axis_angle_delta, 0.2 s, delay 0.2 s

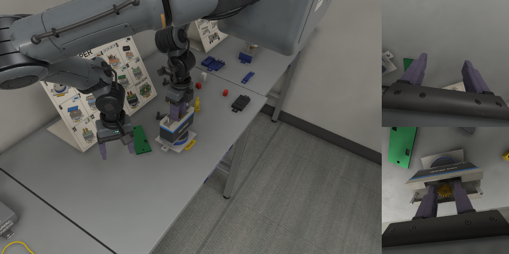R 243 -2 124, 0 0 -100, 1 -100 0, 35. L 293 255 123, 0 0 -100, 58 82 0, 70. Base. Camera -190 706 858, 34 -64 -69, -84 -54 8

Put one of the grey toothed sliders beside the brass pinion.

right position: 0.8 -0.8 2.9; rotation: 0.02 0.01 -1.00 1.7
base: 0.0 0.0 0.0
